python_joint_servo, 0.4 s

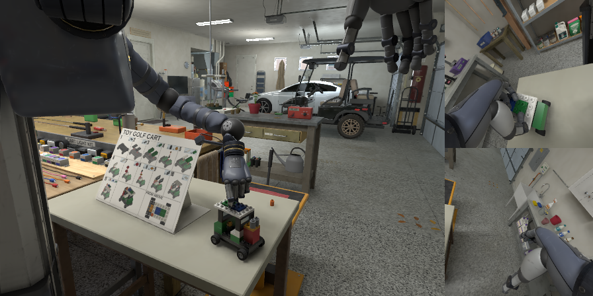R joints -2 116 12 130 86 -54 53, 442 -316 485, 0 0 -100, 100 0 0, 96, tips 15 -12 123, 21 106 124, 4 106 125, -13 107 122, -28 104 102. L joints 48 31 -83 95 84 -54 -58, 378 15 118, 1 -1 -100, 35 94 -1, 16, tips 17 -25 107, 18 -67 108, 6 -45 63, -10 -43 56, -22 -41 51. Torso joints 929. Base. Camera 83 -595 458, 39 89 -25, 92 -40 1
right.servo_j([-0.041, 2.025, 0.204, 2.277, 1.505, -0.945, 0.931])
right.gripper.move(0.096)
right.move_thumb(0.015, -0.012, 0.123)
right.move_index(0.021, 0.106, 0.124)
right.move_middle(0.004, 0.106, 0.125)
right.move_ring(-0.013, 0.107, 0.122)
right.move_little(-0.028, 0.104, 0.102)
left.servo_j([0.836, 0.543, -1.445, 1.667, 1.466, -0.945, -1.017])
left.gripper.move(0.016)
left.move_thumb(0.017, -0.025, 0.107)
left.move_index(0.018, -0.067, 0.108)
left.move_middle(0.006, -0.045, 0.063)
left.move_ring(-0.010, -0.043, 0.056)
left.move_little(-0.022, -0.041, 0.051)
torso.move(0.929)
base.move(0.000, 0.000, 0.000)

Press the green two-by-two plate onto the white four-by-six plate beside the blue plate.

right.servo_j([-0.044, 2.026, 0.205, 2.276, 1.505, -0.944, 0.931])
left.servo_j([0.836, 0.542, -1.445, 1.663, 1.467, -0.945, -1.020])
left.gripper.move(0.001)
left.move_thumb(0.017, -0.030, 0.105)
left.move_index(0.018, -0.062, 0.106)
left.move_ring(-0.011, -0.043, 0.057)
left.move_little(-0.021, -0.041, 0.051)
